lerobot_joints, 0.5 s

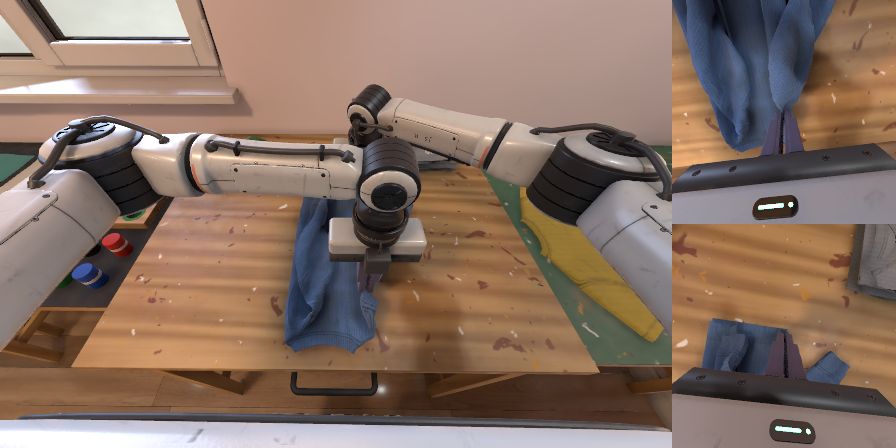R joints 83 9 -89 60 -110 75 53, 641 -52 864, 31 0 -95, 0 -100 0, 3. L joints 85 5 -90 101 85 -91 -84, 350 -52 882, 0 0 -100, 0 -100 0, 4. Torso joints 342. Base. Camera 146 1 1306, 63 1 -77, 1 -100 0
{"right_j1.pos": 83.3, "right_j2.pos": 9.2, "right_j3.pos": -89.4, "right_j4.pos": 60.2, "right_j5.pos": -110.3, "right_j6.pos": 75.2, "right_j7.pos": 53.3, "right_grip.pos": 2, "left_j1.pos": 84.7, "left_j2.pos": 5.2, "left_j3.pos": -89.7, "left_j4.pos": 100.8, "left_j5.pos": 84.8, "left_j6.pos": -90.7, "left_j7.pos": -84.2, "left_grip.pos": 3, "t1.pos": 342.2, "forward.pos": 0.0, "left.pos": 0.0, "turn_left.pos": 0.0}

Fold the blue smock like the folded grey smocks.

{"right_j1.pos": 82.2, "right_j2.pos": 6.8, "right_j3.pos": -89.8, "right_j4.pos": 57.7, "right_j5.pos": -110.9, "right_j6.pos": 74.0, "right_j7.pos": 53.5, "right_grip.pos": 3, "left_j1.pos": 82.7, "left_j2.pos": 9.6, "left_j3.pos": -91.5, "left_j4.pos": 104.3, "left_j5.pos": 82.5, "left_j6.pos": -89.2, "left_j7.pos": -84.8, "left_grip.pos": 5, "t1.pos": 342.3, "forward.pos": 0.1, "left.pos": 0.0, "turn_left.pos": 0.0}
